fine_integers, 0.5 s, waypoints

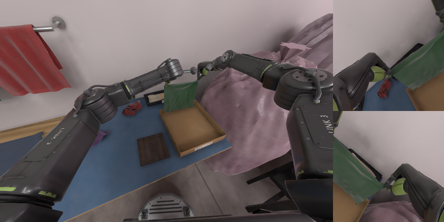R 742 -247 1055, 24 9 -97, 85 45 25, 0, tips 8 43 123, 17 47 124, 6 45 62, -10 43 56, -22 42 51. L 668 -36 1055, 23 9 -97, -96 -15 -25, 0, tips 8 -45 124, 17 -48 125, 6 -46 63, -10 -43 56, -22 -42 51. Base. Head -3 46. Camera 106 -6 1422, 69 -3 -72, -5 -100 0
74249,-24651,105479,15353,25396,3031,0,826,4258,12324,1742,4652,12400,609,4497,6235,-998,4319,5581,-2181,4166,5055,66770,-3608,105550,-22237,18856,-1815,0,776,-4538,12421,1745,-4772,12453,632,-4616,6280,-1044,-4270,5585,-2198,-4160,5052,0,0,0,-505,8044

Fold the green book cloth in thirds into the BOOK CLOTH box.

74029,-25040,104079,15356,25391,3029,0,1706,6211,11541,2018,3047,11585,609,4500,6226,-1010,4344,5571,-2141,4166,5051,65941,-4166,104150,-22239,18850,-1808,0,1667,-6801,11601,2132,-2734,11435,641,-4467,6279,-1067,-4295,5580,-2154,-4161,5037,-8,19,0,-515,8043
